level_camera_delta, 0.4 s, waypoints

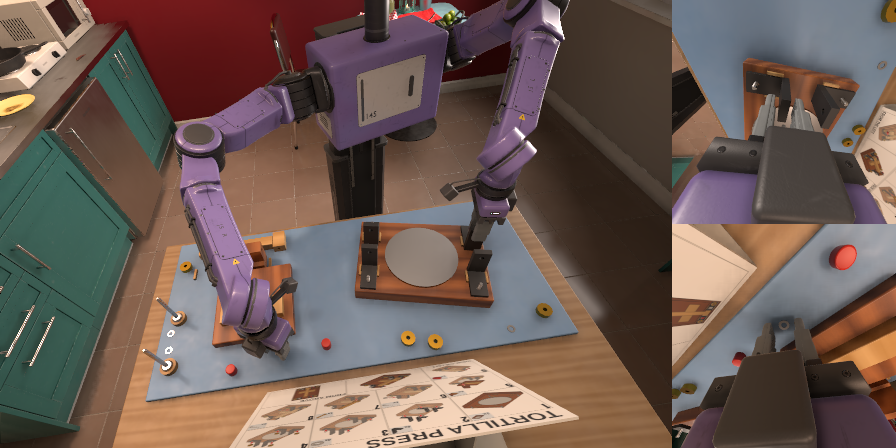R -186 675 248, 1 100 0, -92 1 39, 30. L 267 593 468, 0 100 -1, -12 0 -99, 26. Base. Camera 709, -7 76 65, 100 9 0

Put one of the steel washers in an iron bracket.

R501513500500500500500 L500500500
